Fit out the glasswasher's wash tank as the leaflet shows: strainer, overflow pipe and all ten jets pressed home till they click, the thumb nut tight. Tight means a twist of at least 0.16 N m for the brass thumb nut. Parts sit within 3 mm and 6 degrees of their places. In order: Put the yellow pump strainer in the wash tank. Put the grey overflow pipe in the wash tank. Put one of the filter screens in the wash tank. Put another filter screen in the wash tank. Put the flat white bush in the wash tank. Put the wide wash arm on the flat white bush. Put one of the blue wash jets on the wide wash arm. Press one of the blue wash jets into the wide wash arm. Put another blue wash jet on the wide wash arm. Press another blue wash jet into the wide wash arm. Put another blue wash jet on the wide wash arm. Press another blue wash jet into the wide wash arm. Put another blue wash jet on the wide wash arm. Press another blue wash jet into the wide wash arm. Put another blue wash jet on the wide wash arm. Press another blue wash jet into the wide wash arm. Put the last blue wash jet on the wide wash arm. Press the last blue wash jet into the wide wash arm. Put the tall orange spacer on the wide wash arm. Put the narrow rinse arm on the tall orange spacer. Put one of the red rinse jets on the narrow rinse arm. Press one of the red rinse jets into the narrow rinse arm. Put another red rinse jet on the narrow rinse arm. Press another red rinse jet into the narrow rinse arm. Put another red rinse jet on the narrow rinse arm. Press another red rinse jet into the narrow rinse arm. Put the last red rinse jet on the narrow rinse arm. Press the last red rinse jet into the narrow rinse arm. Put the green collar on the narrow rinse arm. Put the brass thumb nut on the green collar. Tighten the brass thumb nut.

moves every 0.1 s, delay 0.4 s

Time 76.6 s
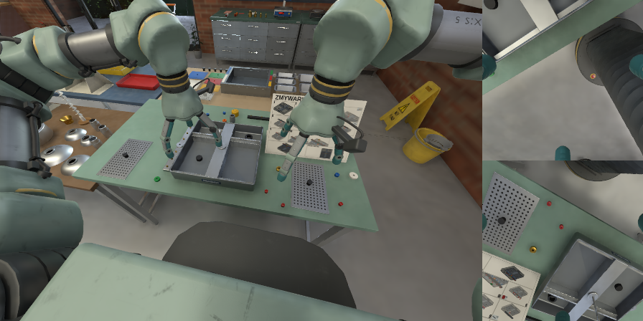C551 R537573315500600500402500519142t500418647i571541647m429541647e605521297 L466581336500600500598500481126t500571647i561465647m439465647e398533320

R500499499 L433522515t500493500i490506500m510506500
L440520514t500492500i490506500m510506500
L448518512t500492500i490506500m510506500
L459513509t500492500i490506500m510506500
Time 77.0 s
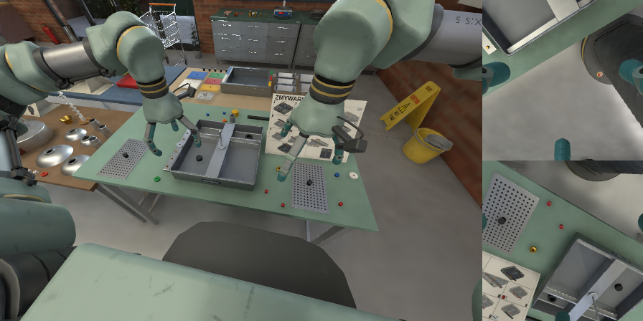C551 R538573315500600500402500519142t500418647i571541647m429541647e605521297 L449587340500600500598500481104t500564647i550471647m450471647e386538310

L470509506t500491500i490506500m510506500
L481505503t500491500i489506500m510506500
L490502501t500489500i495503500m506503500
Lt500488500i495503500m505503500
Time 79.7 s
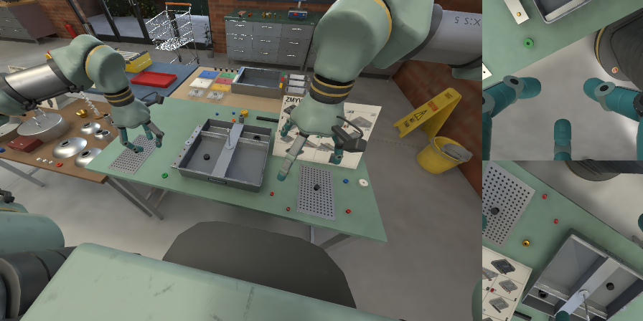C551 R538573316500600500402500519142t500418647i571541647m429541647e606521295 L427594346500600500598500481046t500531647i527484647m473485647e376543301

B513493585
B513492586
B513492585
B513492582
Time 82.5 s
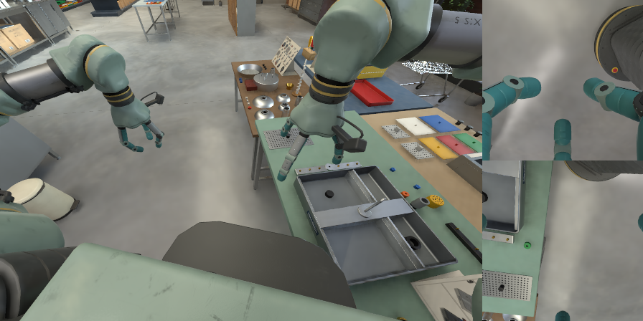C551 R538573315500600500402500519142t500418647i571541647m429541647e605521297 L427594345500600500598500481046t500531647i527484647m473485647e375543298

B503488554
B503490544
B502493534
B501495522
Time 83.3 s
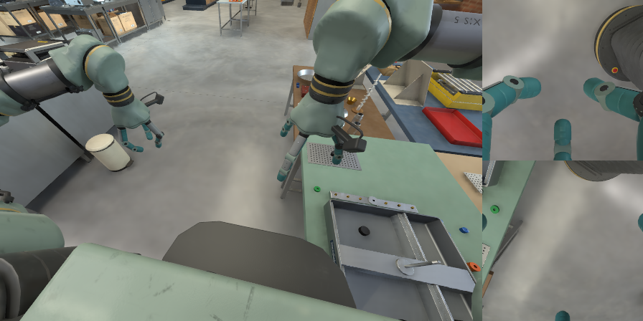C551 R537573315500600500402500519142t500418647i571541647m429541647e605521297 L427594345500600500598500481046t500531647i527484647m473485647e375543298

R510502495t500508500i493496500m507496500
R521506491t500512500i490494500m510494500
R536511485500500499500t500511500i490494500m510494500
R549516480t500509499i491495499m509495499
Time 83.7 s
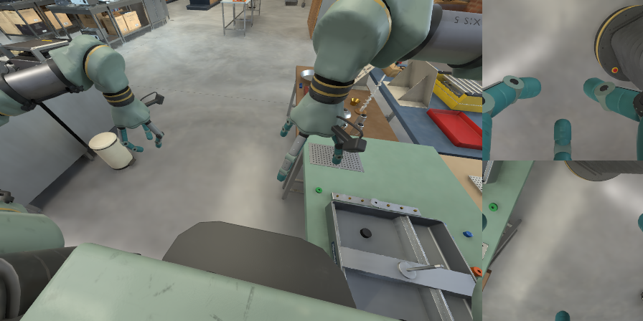C551 R538573315500600500402500519142t500418647i571541647m429541647e605521297 L427594345500600500598500481046t500531647i527484647m473485647e375543298

R560519475500500498500t500506500i491495500m509495500
R567522473t500505500i491495500m509495500
R570523471500500498500t500505500i490494500m510494500
R571524470500500498500t500507500i490494500m510494500
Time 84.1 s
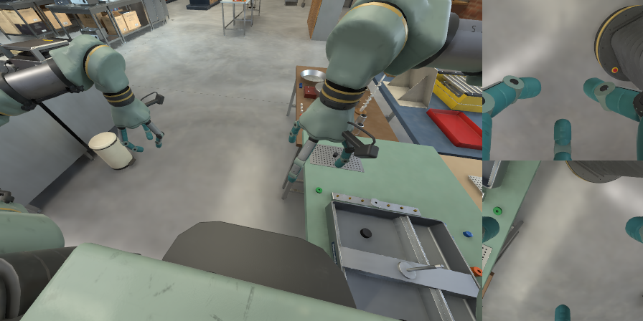C551 R548577312501600500402501519118t500433647i558533647m442533647e613523292 L427594345500600500598500481046t500531647i527484647m473485647e375543298

R571524470t500508500i490494500m510494500
R571524470500500498500t500508500i490494500m510494500
R571524471500501497500t500508500i491495500m509495500
R571523471t500508500i496498500m504498500
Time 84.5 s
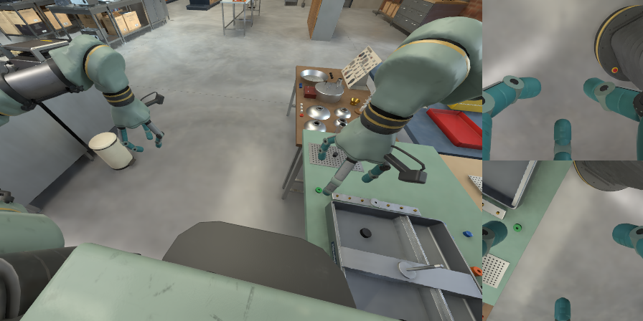C551 R568584304502600500402502519095t500440647i546527647m454527647e629529277 L427594345500600500598500481046t500531647i527484647m473485647e375543298

R571523471501501497500t500509500i496498500m504498500
R571523470t500511500
R571524470501500497500t500506499i489494498m511494498
R571524470t500502500i499499500m501499500
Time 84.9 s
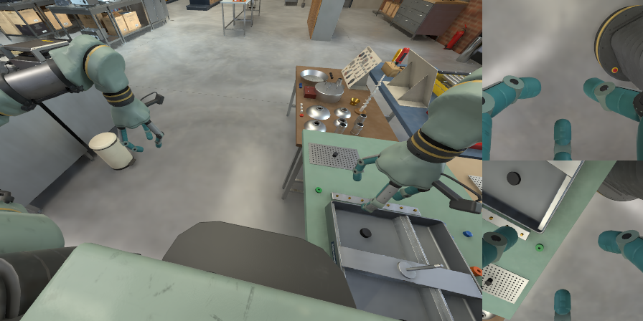C551 R587591297504600500402504520076t500448647i538522647m462522647e642536255 L427594346500600500598500481046t500531647i527484647m473485647e375543298

R571524471500500497500t500502500
R571524471
R571524471500500497500
R571524471
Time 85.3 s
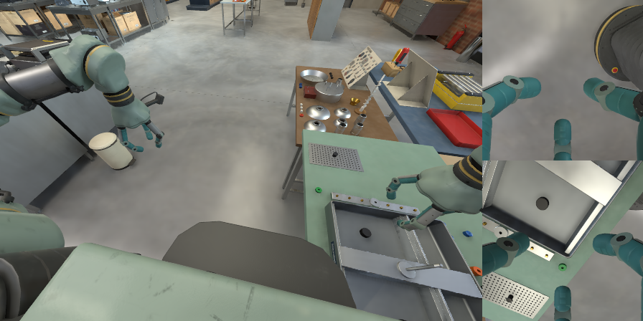C551 R612599288506600501402506520062t500457646i532519646m468519646e648545232 L427594346500600500598500481046t500531647i527484647m473485647e375543298

R570525471500500497500e491520454
R570526471e491518461
R569528471500500497500
R568530471500500497500
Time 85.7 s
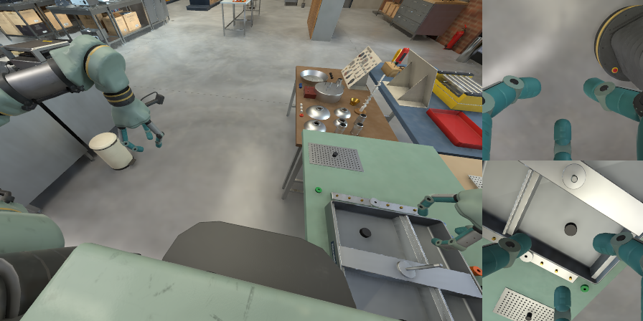C551 R630606281507600501402507520065t500459647i535520647m465520647e647553213 L427594346500600500598500481046t500531647i527484647m473485647e375543299

R568531472
R568532472500501497500
R568531472e496508491
R568531472501501497500e498507496
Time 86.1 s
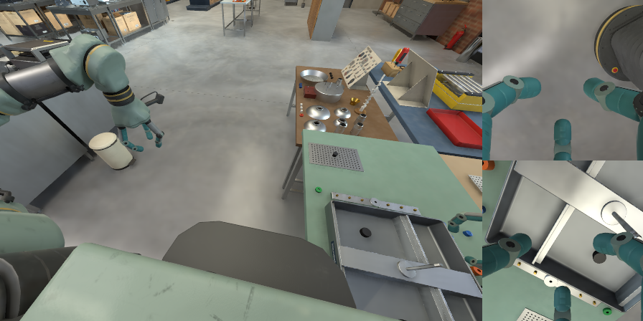C551 R652614273509600501402509520065t500459647i535520647m465520647e644558201 L427594346500600500598500481046t500531647i527484647m473485647e375543299

R567531472501500497500
R567531473501500497500
R567532473
R567531473
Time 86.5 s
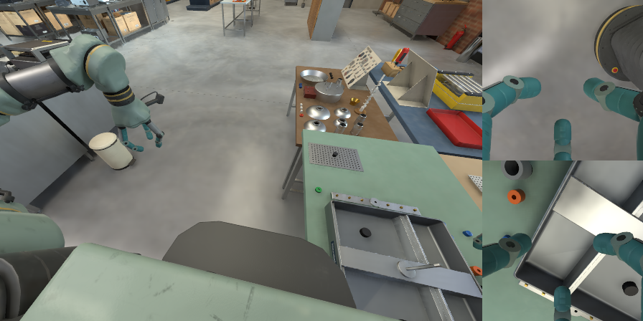C551 R675626264511599501403511521065t500459647i535520647m465520647e643560197 L427594346500600500598500481046t500531647i527484647m473485647e375543299

R565530473501500497500
R563528474
R556524477
R549519481500501497500e509497557 Le500500501
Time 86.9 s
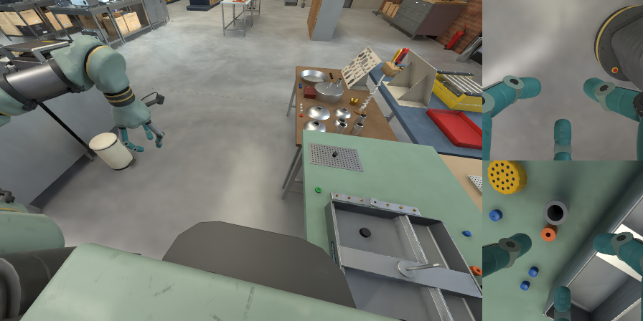C551 R693635257512599502403512520065t500459647i535520647m465520647e644560201 L427594346500600500598500481046t500531647i527484647m473485647e375543299

R539512486500501496500e505505550
R528508491e501512539
R516504495
hold
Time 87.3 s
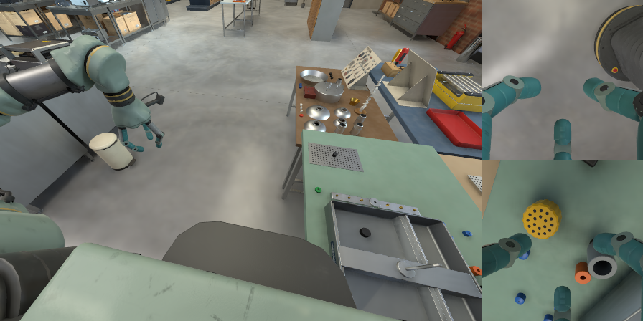C551 R710644249513599502403512520065t500459647i535520647m465520647e647557215 L427594346500600500598500481046t500531647i527484647m473485647e375543299

hold
hold
hold
hold
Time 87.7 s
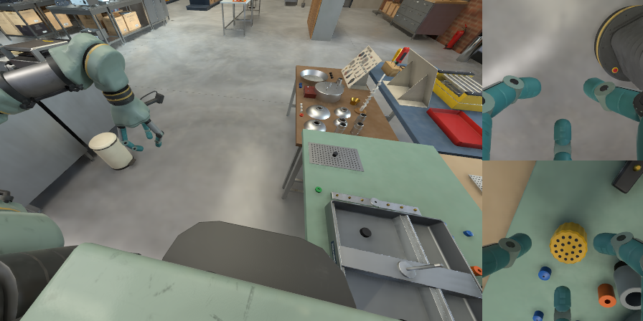C551 R718646247516599502403515521065t500459647i535520647m465520647e647559224 L427594346500600500598500481046t500531647i527484647m473485647e374542298

hold
hold
R498497500
R497497500
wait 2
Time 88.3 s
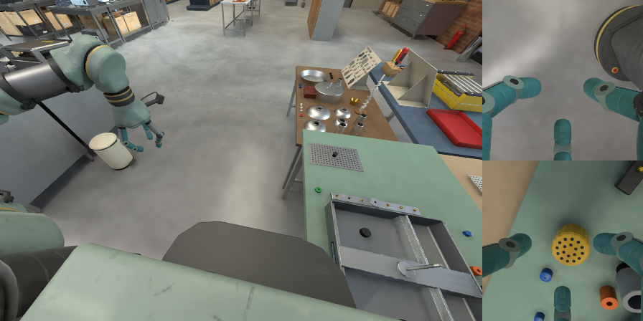C551 R718646247516599502403515521065t500459647i535520647m465520647e647560225 L427594346500600500598500481046t500531647i527484647m473485647e375542299

R498497499
hold
hold
hold
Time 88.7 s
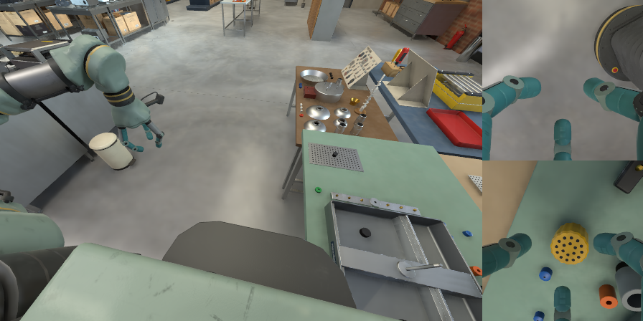C551 R718646247516599502403515521065t500459647i535520647m465520647e647559224 L427594346500600500598500481046t500531647i527484647m473485647e375542299

R498503500
R498510502
R497519503
R497525504501500500500
R497526504
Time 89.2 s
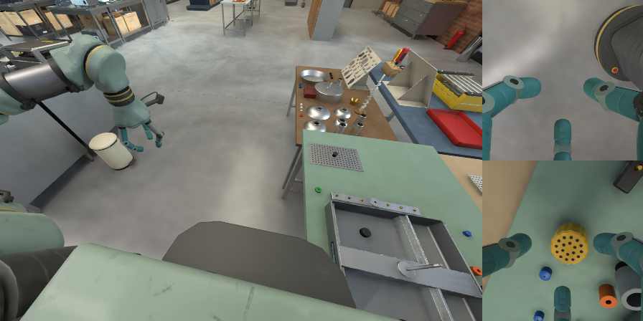C551 R718646247516599502403515521065t500459647i535520647m465520647e647559224 L427594346500600500598500481046t500531647i527484647m473485647e375542299

R497523502
R498518501
R498513500t500504500i496498500m504498500
R499508499t500505500i495498500m505498500
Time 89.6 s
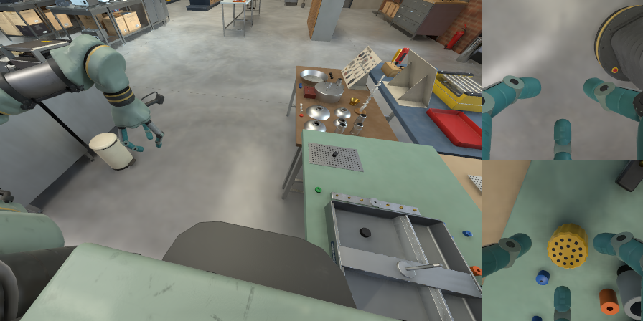C551 R717652248516599502403515521065t500459647i535520647m465520647e647564229 L427594346500600500598500481046t500531647i527484647m473485647e375542299

R498505500t500505500i495497500m505497500
Rt500505500i495497500m505497500
Rt500505500i495497500m505497500
R499499499t500505500i495497500m505497500
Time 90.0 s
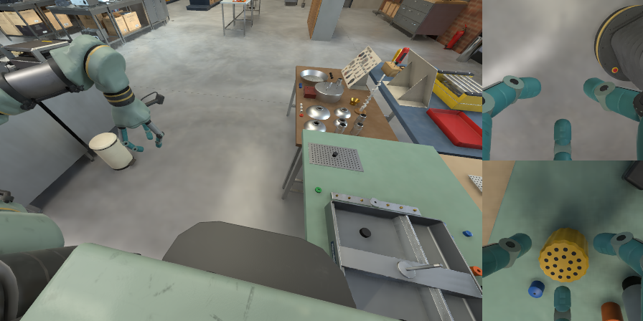C551 R717658249516599503403515521062t500461647i534519647m466519647e646569232 L427594346500600500598500481046t500531647i527484647m473485647e375542299

Rt500505500i495497500m505497500
Rt500505500i495497500m505497500
Rt500505499i493496498m507496498
Rt500516494i479488490m521488490
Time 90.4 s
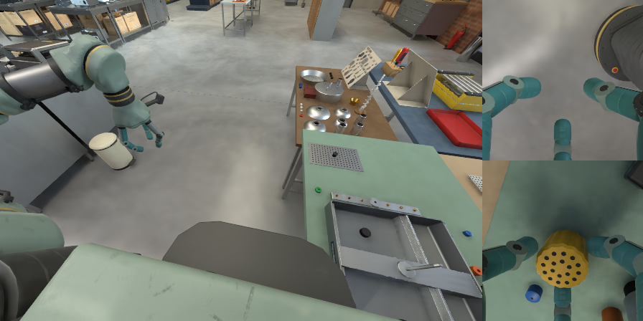C551 R717659249516599503403515521049t500467647i528516647m472516647e646570233 L427594346500600500598500481046t500531647i527484647m473485647e375542299

Rt500526487i467481479m533481479
Rt500530484i464479475m536480475
Rt500528485i465480476m535480476
R498496500500499500500t500527486
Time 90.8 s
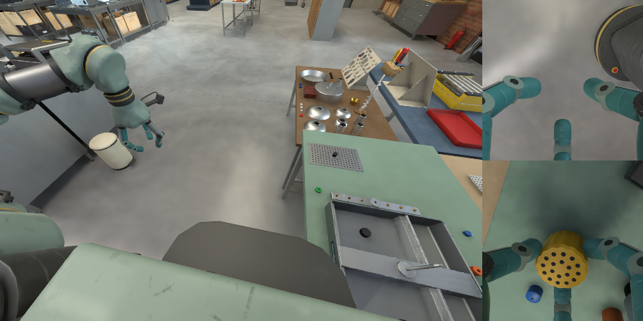C551 R717659249516599503403515521042t500470647i525514647m475514647e646570233 L427594346500600500598500481046t500531647i527484647m473485647e375542299

R497488500
R494478501500497500500i465479476
R487467504500493500500
R479459507500488500500
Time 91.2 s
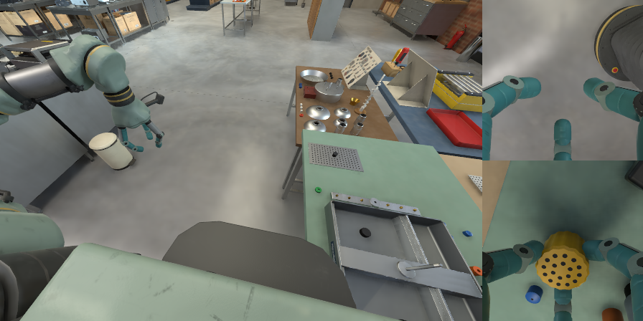C551 R717659249516599503403515521040t500473645i524515646m476514646e646570233 L427594346500600500598500481046t500531647i527484647m473485647e375542299

R468455512500482501500
R458454518500475500500e495481437
R448460523501468499500e491488443 Le502499502
R440470528501462499500e492492453
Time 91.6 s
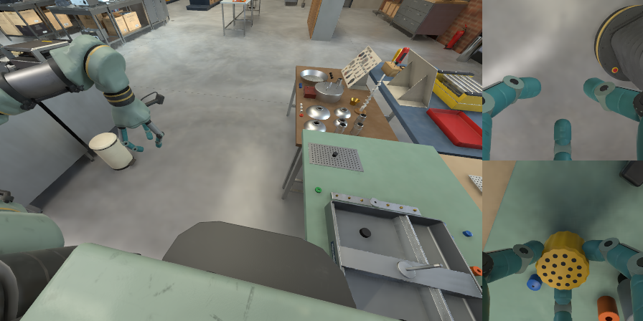C551 R714652250515599503402515516040t500473645i524515646m476514646e647560225 L427594346500600500598500481046t500531647i527484647m473485647e374542298

R434481530501459499500
R430490532500456499500
R429494532500456499500
R428496532500455500500
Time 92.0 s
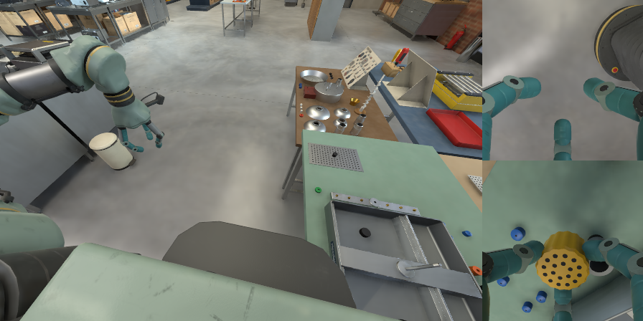C551 R701641256514599508402514487040t500473645i524515646m476514646e645556206 L427594346500600500598500481046t500531647i527484647m473485647e375543299

R428498532500456500500
R428499532500456501500
R427501532500456501500
R428501532501456501500
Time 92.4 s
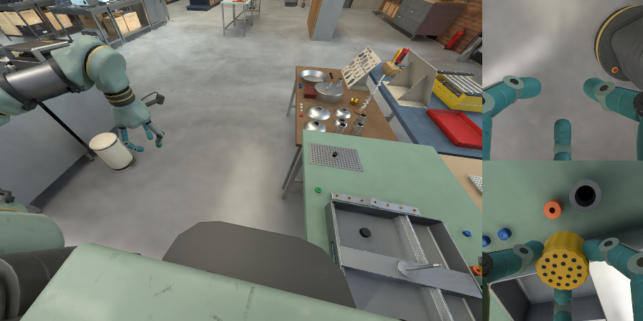C551 R680638266510599513418516445040t500473645i524515646m476514646e644554200 L427594346500600500598500481046t500531647i527484647m473485647e375543299

R428502532500455501500
R428501533501456501500
R429502532500456500500
R431502531500458500500
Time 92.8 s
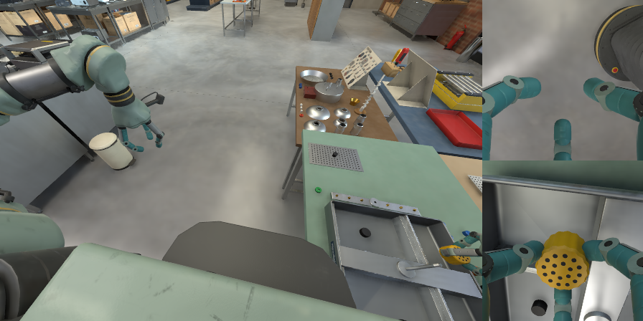C551 R655639277502599516456515412040t500473645i524515646m476514646e645553203 L427594346500600500598500481046t500531647i527484647m473485647e375543299

R437502527500462500500
R446502524500467501500
R458501519501474501500
R468501513500480501500
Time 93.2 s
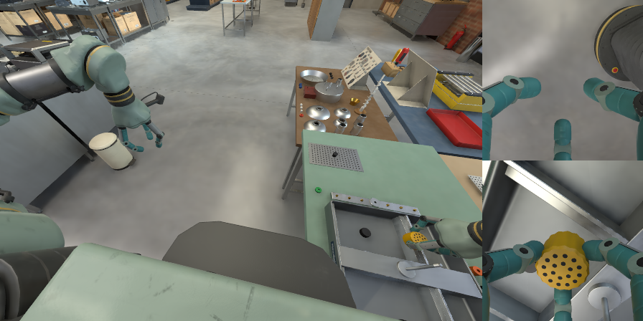C551 R637639286496599515494515401040t500473645i524515646m476514646e647555212 L427594346500600500598500481046t500531647i527484647m473485647e375543299

R479500508500487500500
R488499504500493500500
R495499501
hold
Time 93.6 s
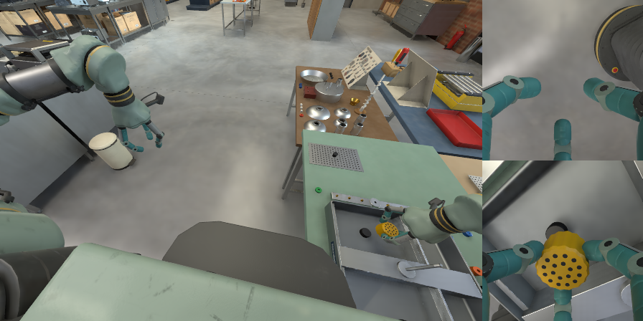C551 R622640293491599513525515404040t500473645i524515646m476514646e648557222 L427594346500600500598500481046t500531647i527484647m473485647e375543298

Rt500526488m536480476
hold
hold
hold
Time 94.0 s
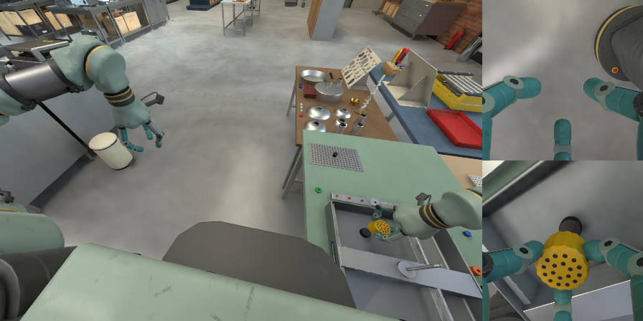C551 R619640294490599513531515406040t500473645i524515646m476514646e648557224 L427594346500600500598500481046t500531647i527484647m473485647e375543298

hold
R501499499
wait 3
R500500499
R500504501499500499500
R500511503498500498500
R499519504497500498500
